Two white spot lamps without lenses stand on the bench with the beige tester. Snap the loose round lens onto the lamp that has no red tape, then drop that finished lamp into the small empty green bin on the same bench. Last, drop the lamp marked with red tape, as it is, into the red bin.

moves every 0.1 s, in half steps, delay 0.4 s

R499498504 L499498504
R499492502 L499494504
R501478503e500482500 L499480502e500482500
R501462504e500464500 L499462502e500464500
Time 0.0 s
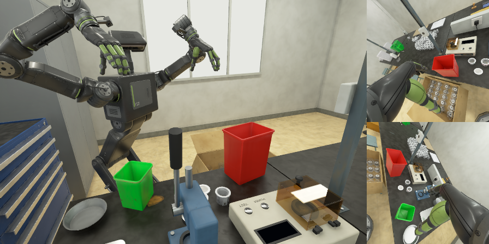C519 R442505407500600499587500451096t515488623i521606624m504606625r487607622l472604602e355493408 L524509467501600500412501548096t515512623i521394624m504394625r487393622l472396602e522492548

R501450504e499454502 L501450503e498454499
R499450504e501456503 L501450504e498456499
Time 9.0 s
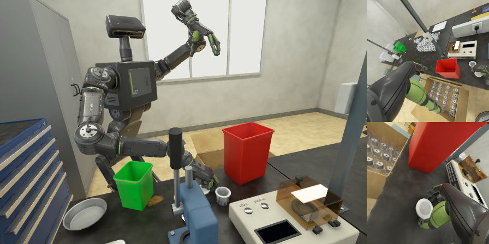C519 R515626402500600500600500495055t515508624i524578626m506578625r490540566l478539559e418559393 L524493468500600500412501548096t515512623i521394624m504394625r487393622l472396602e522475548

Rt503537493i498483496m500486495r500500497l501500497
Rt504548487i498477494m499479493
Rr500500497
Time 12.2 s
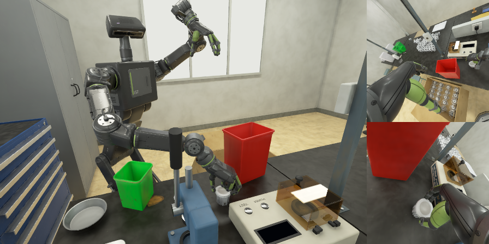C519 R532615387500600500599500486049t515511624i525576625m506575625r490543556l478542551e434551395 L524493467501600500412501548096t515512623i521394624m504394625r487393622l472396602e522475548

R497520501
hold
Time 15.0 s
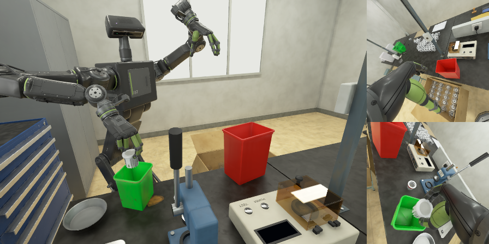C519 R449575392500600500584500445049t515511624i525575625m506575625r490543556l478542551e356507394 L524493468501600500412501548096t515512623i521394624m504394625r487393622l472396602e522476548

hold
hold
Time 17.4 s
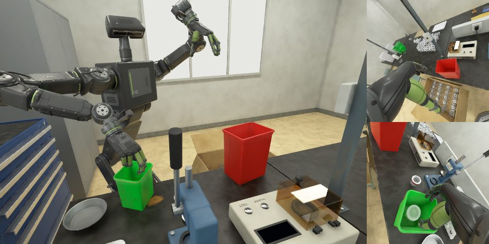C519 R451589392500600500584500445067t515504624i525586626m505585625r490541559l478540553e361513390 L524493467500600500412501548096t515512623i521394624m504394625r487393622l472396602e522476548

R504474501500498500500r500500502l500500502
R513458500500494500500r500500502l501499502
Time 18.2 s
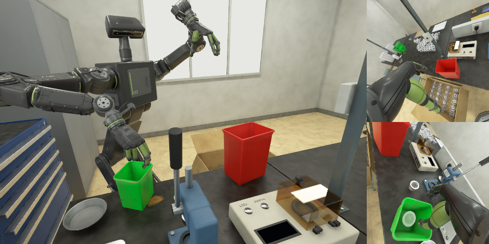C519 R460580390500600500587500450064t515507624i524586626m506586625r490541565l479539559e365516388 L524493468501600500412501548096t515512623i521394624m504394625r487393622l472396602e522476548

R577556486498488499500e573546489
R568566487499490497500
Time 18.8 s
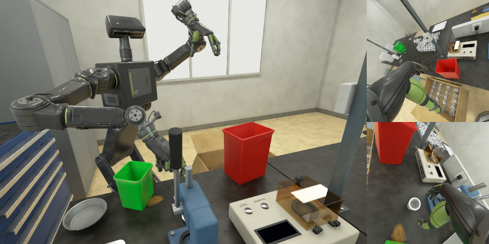C519 R488594384499600501592501461064t515507624i524586626m506586625r490541565l479539559e391534381 L524493467500600500412501548096t515512623i521394624m504394625r487393622l472396602e522476548

R497518501
hold
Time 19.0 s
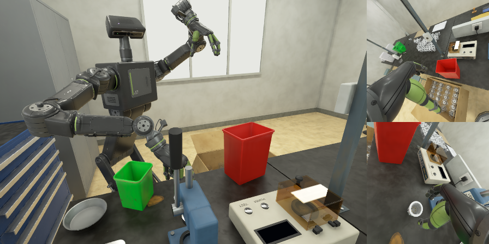C519 R493602383499600501594501465064t515507624i524586626m506586625r490541565l479539559e396538382 L524493467501600500412501548096t515512623i521394624m504394625r487393622l472396602e522476548

R499498504
hold
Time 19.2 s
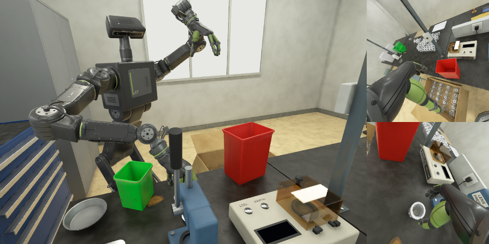C519 R494606382499600501594501466064t515507624i524586626m506586625r490541565l479539559e397540382 L524493467500600500412501548096t515512623i521394624m504394625r487393622l472396602e522476548

hold
R499498502
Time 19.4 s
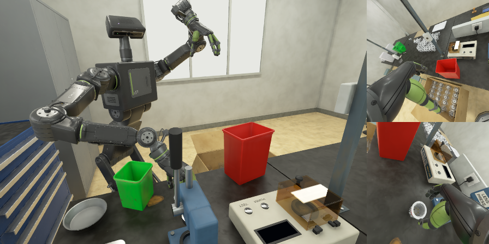C519 R493607382500600500594500466064t515507624i524586626m506586625r490541565l479539559e397540382 L524493467501600500412501548096t515512623i521394624m504394625r487393622l472396602e522476548

R499506502t500489500i500511500m500512500
R499522502
R499534504
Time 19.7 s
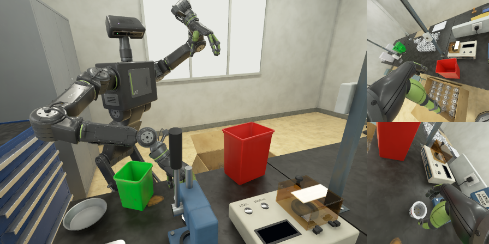C519 R493607382500600500594500466064t515507624i524586626m506586625r490541565l479539559e397540382 L524493467500600500412501548096t515512623i521394624m504394625r487393622l472396602e522476548

R499540502
R499540502
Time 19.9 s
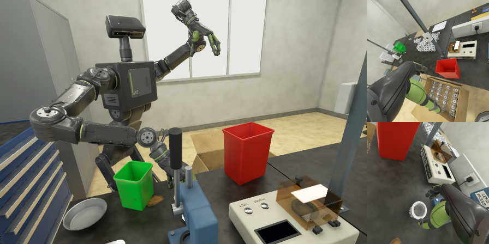C519 R493608382500600500594500466068t515505624i524588626m506588626r490541565l479539559e397540382 L524493467500600500412501548096t515512623i521394624m504394625r487393622l472396602e522476548

R499532502
R499524504
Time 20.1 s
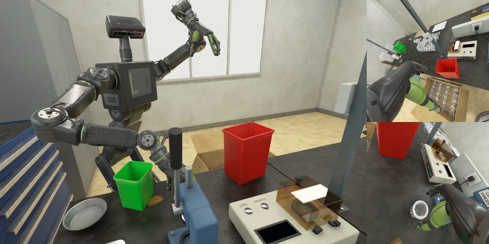C519 R493612382500600500594501466085t515497624i524597626m506597626r490541565l479539559e397542383 L524493467500600500412501548096t515512623i521394624m504394625r487393622l472396602e522476548

R497518501
R499508502
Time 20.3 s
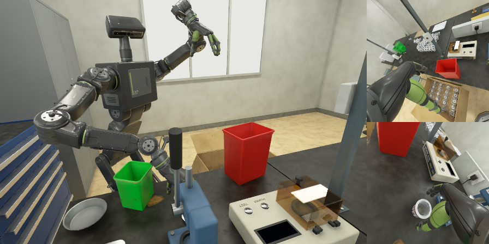C519 R493617382500600500594501466086t515496624i524597626m506598625r490541565l479539559e398544384 L524493467500600500412501548096t515512623i521394624m504394625r487393622l472396602e522476548

hold
hold
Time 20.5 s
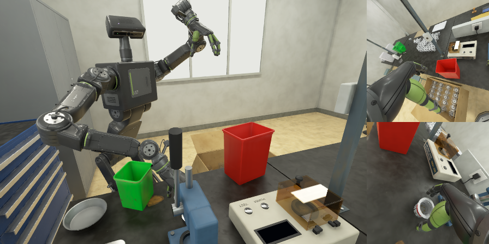C519 R493620382500600500594501466086t515496624i524597626m506598625r490541565l479539559e399545384 L524493467500600500412501548096t515512623i521394624m504394625r487393622l472396602e522476548

R499498504t500506500i500496500m500495500
hold
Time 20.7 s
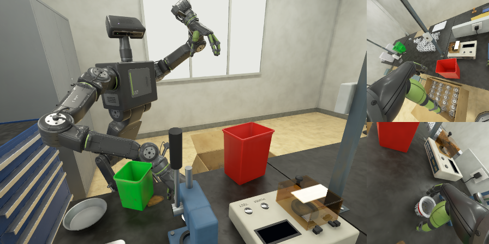C519 R493621382500600500594500466086t515496624i524597626m506598625r490541565l479539559e399546384 L524493467500600500412501548096t515512623i521394624m504394625r487393622l472396602e522476548

R499498502i500496500m500495500
Rt500505500i500496500m500495500
Rt500505500i500496500m500495500
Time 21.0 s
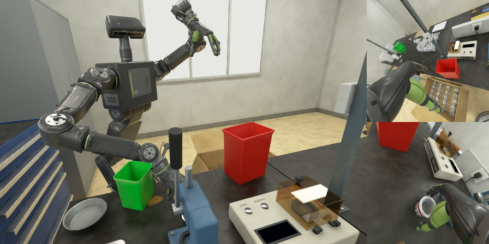C519 R493621382500600500594500466085t515497624i524596626m506597625r490541565l479539559e399546384 L524493467500600500412501548096t515512623i521394624m504394625r487393622l472396602e522476548

Rt500505500i500496500m500495500
Rt500505500i500496500m500495500
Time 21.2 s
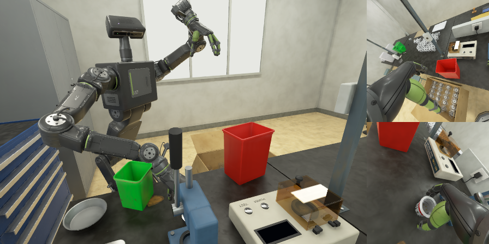C519 R493621382500600500594500466076t515502624i524593626m506593625r490541565l479539559e399546384 L524493467500600500412501548096t515512623i521394624m504394625r487393622l472396602e522476548

Rt500505500i500496500m500495500
Rt500505500i500496500m500495500
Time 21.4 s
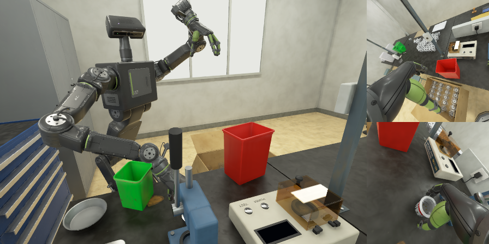C519 R493621382500600500594500466071t515504624i524591626m506590625r490541565l479539559e399546384 L524493467500600500412501548096t515512623i521394624m504394625r487393622l472396602e522476548

Rt500504500i500496500m500495500
Rt500504500i500496500m500495500
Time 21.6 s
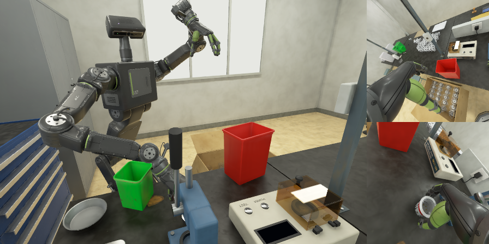C519 R493621382500600500594500466066t515507624i524588626m506587625r490541565l479539559e399546384 L524493467500600500412501548096t515512623i521394624m504394625r487393622l472396602e522476548

Rt500504500i500496500m500495500
Rt500504500i500495500m500495500
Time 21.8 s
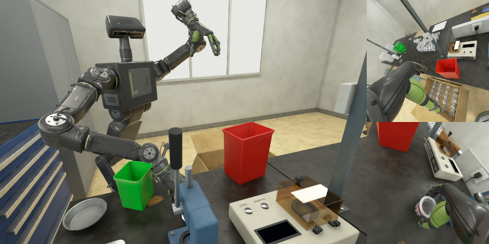C519 R493621382500600500594500466060t515510624i524586626m506584625r490541565l479539559e399546384 L524493467500600500412501548096t515512623i521394624m504394625r487393622l472396602e522476548

Rt500504500i500495500m500495500
Rt500504500i500495500m500495500
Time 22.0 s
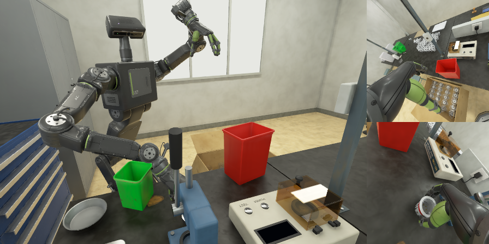C519 R493621382500600500594500466055t515512624i524583626m506581625r490541565l479539559e399546384 L524493467500600500412501548096t515512623i521394624m504394625r487393622l472396602e522476548

Rt500504500i500495500m500495500
Rt500499500i500494500m500499500
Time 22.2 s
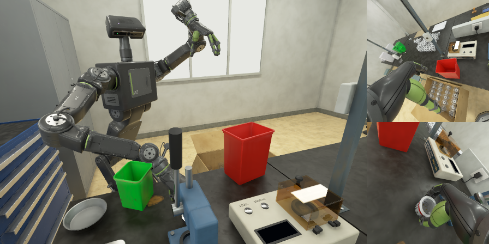C519 R493621382500600500594500466050t515514624i524581626m506578625r490541565l479539559e399546384 L524493467500600500412501548096t515512623i521394624m504394625r487393622l472396602e522476548

Ri500494500
Rt500509499i500496499m500495498
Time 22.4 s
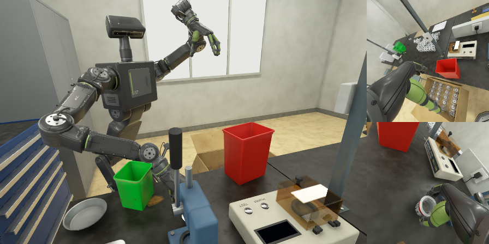C519 R493621382500600500594500466045t515516624i524578626m506575626r490541565l479539559e399546384 L524493467500600500412501548096t515512623i521394624m504394625r487393622l472396602e522476548

Rt502529494i499489498m500487496r500500498l500501498
Rt504544486i498482495m499481493r500500497l501500497
Rt505545483i497479494m499479492
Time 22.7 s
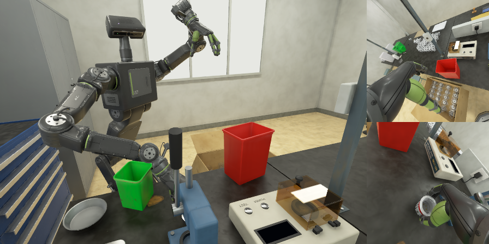C519 R493621382500600500594500466044t515515625i524575626m506574626r490541565l479539559e399546384 L524493467500600500412501548096t515512623i521394624m504394625r487393622l472396602e522476548

Rt505544482i497476493m499477491r500500497l501500497
Rr500500497
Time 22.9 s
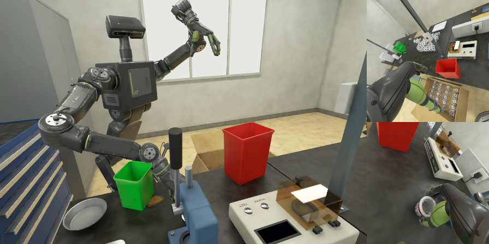C519 R493621382500600500594500466042t515516624i524574626m506573625r490541565l479539559e399546384 L524493467500600500412501548096t515512623i521394624m504394625r487393622l472396602e522476548

Rt505543483i498475493m500476491l500500498
Rr500500497l500500498
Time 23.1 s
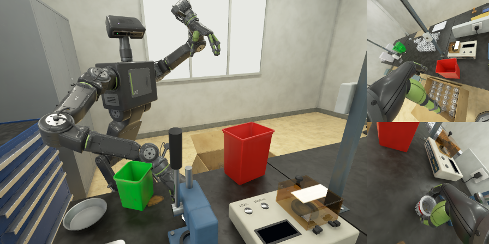C519 R493621382500600500594500466039t515519624i524574626m506573625r490541563l479539557e399546384 L524493467500600500412501548096t515512623i521394624m504394625r487393622l472396602e522476548

hold
Rr500501497l500501498
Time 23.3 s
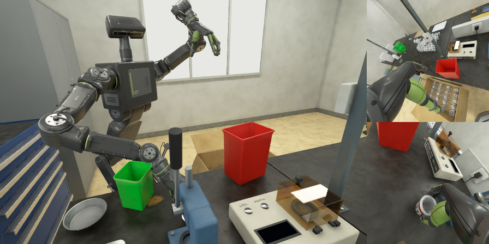C519 R493621382500600500594500466039t515520624i524575626m505573625r490541562l479539556e399546384 L524493467500600500412501548096t515512623i521394624m504394625r487393622l472396602e522476548

R499494504
R502474505498496499500
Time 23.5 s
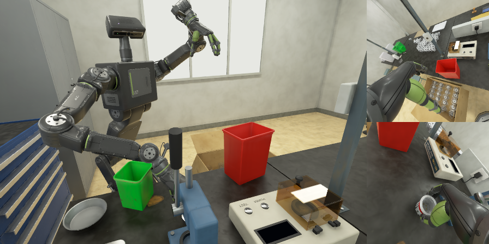C519 R493621382500600500594500466039t515520624i525574626m505573625r490541560l479539554e399546384 L524493467500600500412501548096t515512623i521394624m504394625r487393622l472396602e522476548

R508450507498494499500r499501499l500501499
R520426515499492497500
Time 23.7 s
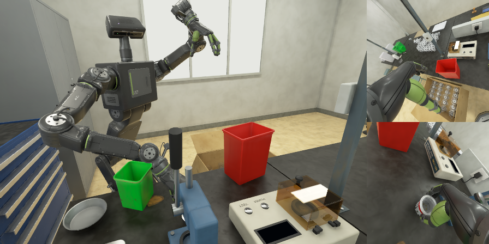C519 R493621382500600500594500466039t515520624i525574626m505573625r490541558l479540553e399546384 L524493467500600500412501548096t515512623i521394624m504394625r487393622l472396602e522476548

R532412524499488497500
R544408532499486497500r500501499l500501499
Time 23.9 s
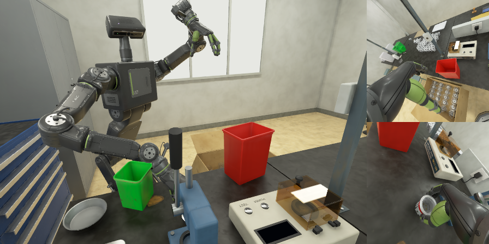C519 R494619382500600500595500468039t515520624i525574626m505573625r490541557l479540552e399545384 L524493467500600500412501548096t515512623i521394624m504394625r487393622l472396602e522476548

R549410536499488497500
R552414539499488497500
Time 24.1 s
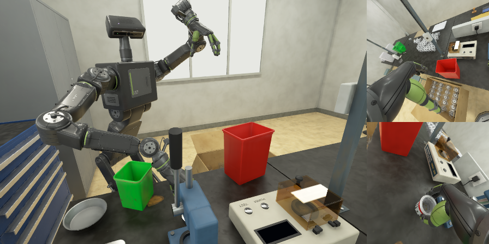C519 R496612384501600499595499470039t515520624i525574626m505573625r490542557l478541552e399543383 L524493467500600500412501548096t515512623i521394624m504394625r487393622l472396602e522476548

R556416540499486497500
R556420540499488497500
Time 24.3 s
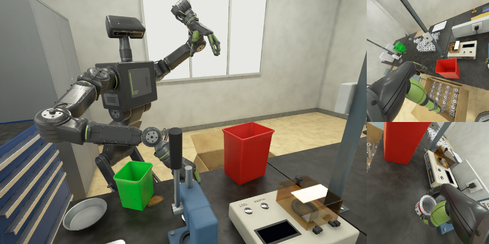C519 R501602387502600499597498475039t515520624i525574626m505573625r490542557l478541552e402540382 L524493467501600500412501548096t515512623i521394624m504394625r487393622l472396602e522476548

R558422541499488497500
R561426544499488497500
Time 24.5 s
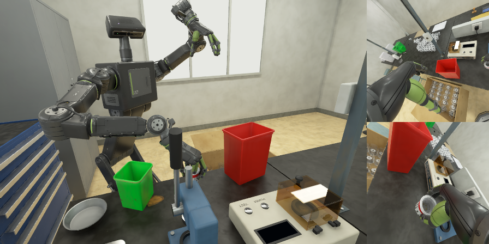C519 R507593391503600499598497480039t515520624i525574626m505573625r490543556l478542551e406539382 L524493467500600500412501548096t515512623i521394624m504394625r487393622l472396602e522476548

R565426545499488497500
R565432545499486497500
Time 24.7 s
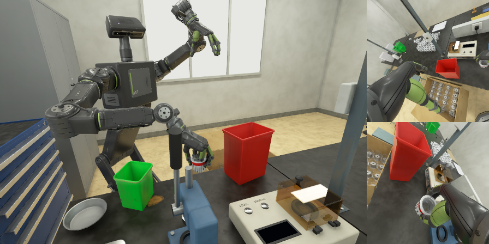C519 R513584395504600498599496484039t515520624i525574626m505573625r490543556l478542551e413537382 L524493467500600500412501548096t515512623i521394624m504394625r487393622l472396602e522476548

R566434548499486496500
R569438551498488495500
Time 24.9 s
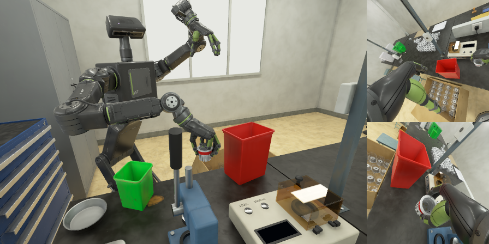C519 R520576399505600498599495489039t515520624i525574626m505573625r490543556l478542551e420535383 L524493467500600500412501548096t515512623i521394624m504394625r487393622l472396602e522475548

R571442552497488497500i496475492
R575448553499488497500
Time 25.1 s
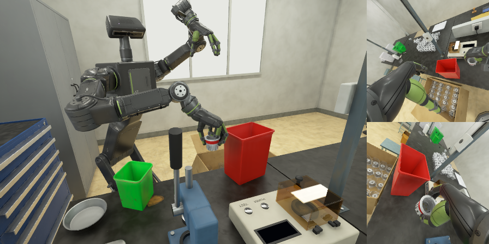C519 R527569404506600498600494494039t515520624i525574626m505573625r490543556l478542551e428533385 L524493467500600500412501548096t515512623i521394624m504394625r487393622l472396602e522475548

R576456556499488496500
R578470556498488495500
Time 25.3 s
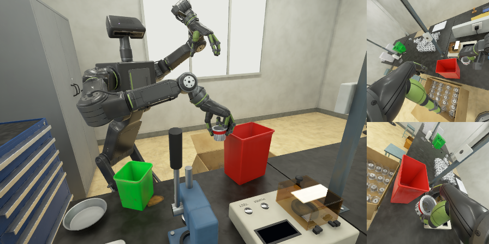C519 R535562409507600498600493499039t515520624i525574626m505573625r490543556l478542551e436530388 L524493467500600500412501548096t515512623i521394624m504394625r487393622l472396602e522475548

R579486559498488495500
R570510554499490497500
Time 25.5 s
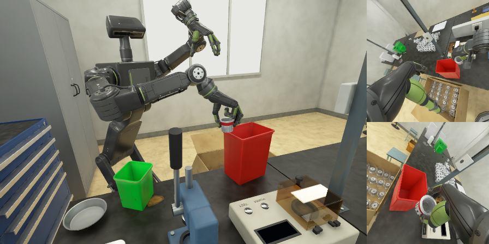C519 R544556415508600498600492504039t515520624i524574626m505572625r490543556l478542551e445527393 L524493467501600500412501548096t515512623i521394624m504394625r487393622l472396602e522475548

R557530545499490497500e548480550
R535536529499492496500e525466526
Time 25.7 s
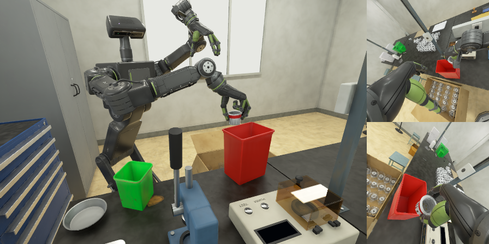C519 R553553421509600498599491509039t516520624i524574626m505572625r490543556l478542551e453524399 L524493468500600500412501548096t515512623i521394624m504394625r487393622l472396602e522475548

R515528512499496496500e511458510 Le501500498
R504516501e504472506
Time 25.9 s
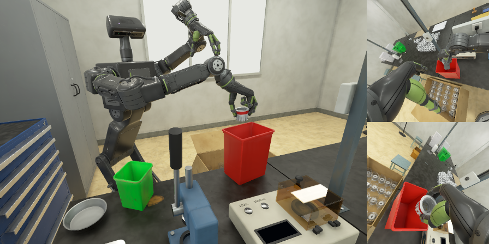C519 R561554427510600498599491513039t516520624i524574626m505572625r490543556l478542551e461524406 L524493468500600500412501548096t515512623i521394624m504394625r487393622l472396602e522475548

Re503492503
R496498501
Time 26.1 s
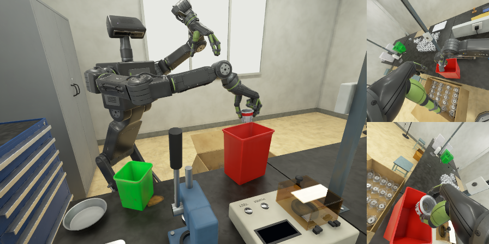C519 R566558431511599498598490517039t516520624i524574626m505572625r490543556l478542551e464520409 L524493468500600500412501548096t515512623i521394624m504394625r487393622l472396602e522475548

R496502501
hold
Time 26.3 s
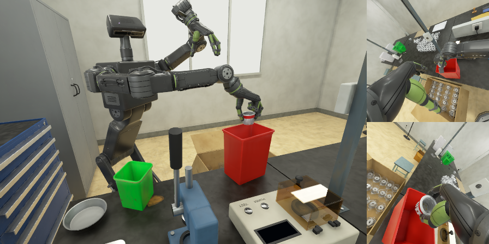C519 R567560431511599498598489517039t516520624i524574626m505572625r490543556l478542551e464516409 L524493468500600500412501548096t515512623i521394624m504394625r487393622l472396602e522475548

Rt503543483
R496506501
